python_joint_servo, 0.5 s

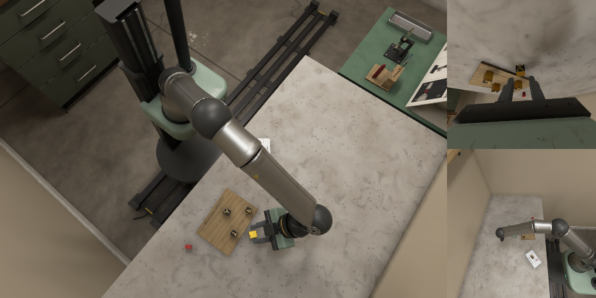R joints 25 46 24 74 -46 91 137, 568 -224 905, -39 -46 -80, 76 -65 0, 32. Torso joints 415. Camera 518 -323 1790, -22 27 -94, 78 62 0
arm.servo_j([0.442, 0.799, 0.424, 1.285, -0.804, 1.585, 2.397])
arm.gripper.move(0.032)
torso.move(0.415)

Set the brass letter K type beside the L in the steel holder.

arm.servo_j([0.438, 0.807, 0.420, 1.294, -0.805, 1.569, 2.406])
